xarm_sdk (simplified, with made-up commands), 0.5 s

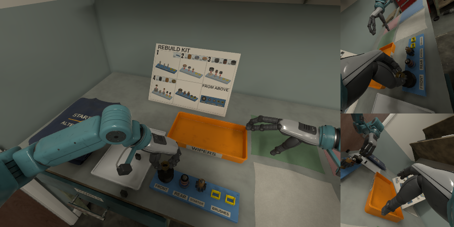R 574 -132 139, 12 56 -82, 18 80 57, 96, tips 15 -12 123, 21 106 124, 4 106 125. L 406 136 96, 0 0 -100, -61 79 0, 21, tips 15 -28 124, 21 -63 125, 4 -65 125. Base. Head 20 41. Camera 157 29 546, 71 26 -66, 34 -94 0
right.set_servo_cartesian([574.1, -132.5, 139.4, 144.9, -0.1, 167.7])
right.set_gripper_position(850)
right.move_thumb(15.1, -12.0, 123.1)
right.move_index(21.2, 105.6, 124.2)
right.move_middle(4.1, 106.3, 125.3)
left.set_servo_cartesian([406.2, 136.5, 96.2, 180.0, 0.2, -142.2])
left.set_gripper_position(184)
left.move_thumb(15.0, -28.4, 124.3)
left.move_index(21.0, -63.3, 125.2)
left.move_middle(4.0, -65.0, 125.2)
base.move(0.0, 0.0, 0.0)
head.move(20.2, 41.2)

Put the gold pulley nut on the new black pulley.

right.set_servo_cartesian([574.1, -132.5, 139.3, 144.9, -0.1, 167.7])
right.move_thumb(15.0, -12.0, 123.1)
right.move_index(21.2, 105.6, 124.3)
left.set_servo_cartesian([405.9, 135.4, 91.7, 180.3, 1.1, -141.7])
left.set_gripper_position(51)
left.move_thumb(16.1, -40.5, 121.5)
left.move_index(20.4, -54.8, 122.5)
left.move_middle(4.2, -60.8, 123.9)
base.move(-0.2, 0.0, 0.0)
